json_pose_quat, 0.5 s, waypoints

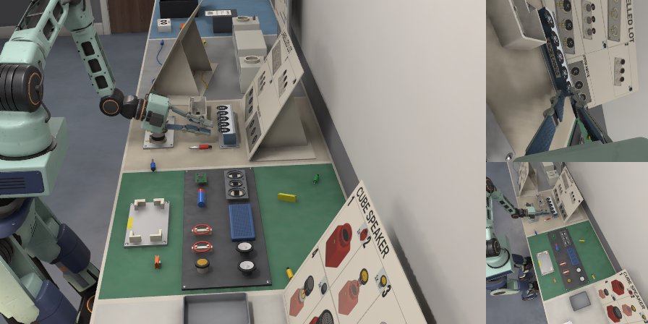R 454 376 47, 94 1 -33, 33 -1 94, 16. Base. Camera 466 -1456 894, 5 88 -47, 100 -6 -2
{"arm": {"position": [0.454, 0.376, 0.047], "rotation": [0.405, 0.578, 0.577, 0.411], "gripper": 0.016}, "base": [0.000, 0.000, 0.000]}

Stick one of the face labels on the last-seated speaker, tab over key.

{"arm": {"position": [0.476, 0.375, 0.042], "rotation": [0.407, 0.578, 0.578, 0.408]}}
